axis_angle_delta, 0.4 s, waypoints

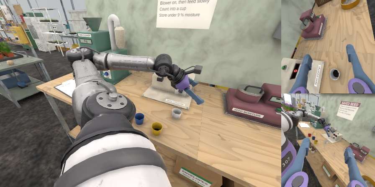R 373 -73 375, -1 99 -12, 100 1 1, 100. L 436 424 213, 77 -21 -60, -41 -88 -22, 100. Camera 66 85 489, 24 80 -55, 96 -29 0

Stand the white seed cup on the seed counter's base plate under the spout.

right position: 0.0 0.0 0.0
left position: -7.7 7.4 -12.2; rotation: -0.61 0.17 0.77 19.4
